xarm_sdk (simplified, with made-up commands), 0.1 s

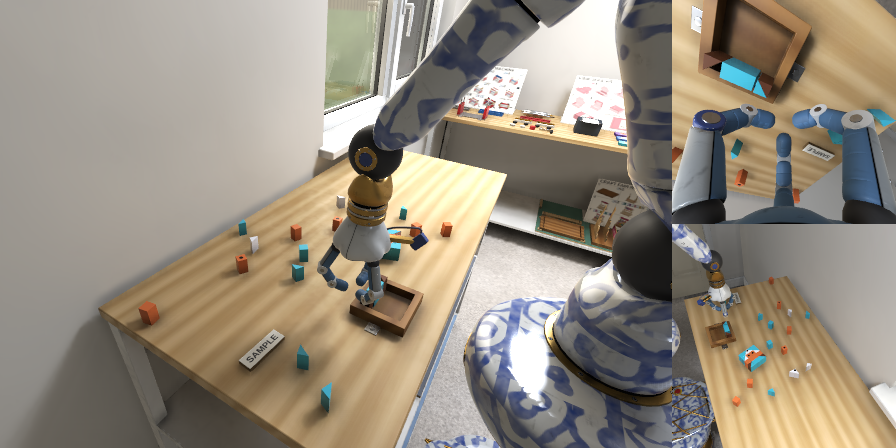R 427 56 75, 3 2 -100, 6 100 2, 23, tips 0 -20 132, 16 10 133, -17 9 133. Base. Camera 247 479 489, 40 -75 -52, -87 -50 5
arm.set_servo_cartesian([427.3, 55.9, 74.5, 178.8, 1.6, 176.3])
arm.set_gripper_position(135)
arm.move_thumb(0.0, -19.5, 132.5)
arm.move_index(16.5, 9.6, 132.7)
arm.move_middle(-16.7, 9.5, 132.9)
base.move(0.0, 0.0, 0.0)

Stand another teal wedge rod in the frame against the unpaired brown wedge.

arm.set_servo_cartesian([437.8, 115.7, 70.3, 179.2, 0.7, 165.3])
arm.move_thumb(0.0, -19.8, 132.8)
arm.move_index(16.6, 9.6, 132.7)
arm.move_middle(-16.9, 9.5, 132.9)
